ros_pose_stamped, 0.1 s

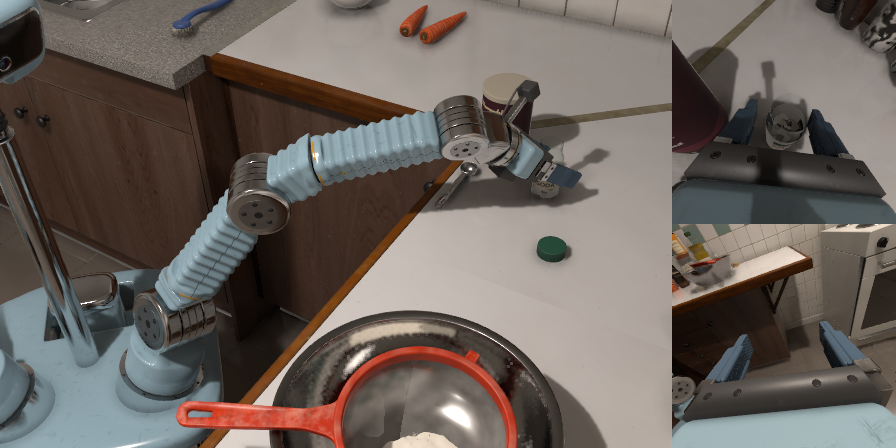R 336 -280 936, 73 64 -26, 64 -76 -10, 94. L 154 855 948, -18 80 -58, 98 22 0, 71. Camera 1061 351 1681, -76 12 -64, 20 98 -5
right_pose: {position: {x: 0.3361, y: -0.2798, z: 0.9359}, orientation: {x: -0.754, y: -0.243, z: -0.559, w: 0.244}}
right_gripper: {position: 0.0940}
left_pose: {position: {x: 0.1537, y: 0.8554, z: 0.9481}, orientation: {x: -0.556, y: -0.693, z: -0.286, w: 0.360}}
left_gripper: {position: 0.0710}

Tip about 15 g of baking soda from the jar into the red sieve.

right_pose: {position: {x: 0.3362, y: -0.2801, z: 0.9358}, orientation: {x: -0.754, y: -0.242, z: -0.559, w: 0.244}}
left_pose: {position: {x: 0.1538, y: 0.8576, z: 0.9465}, orientation: {x: -0.556, y: -0.692, z: -0.288, w: 0.360}}
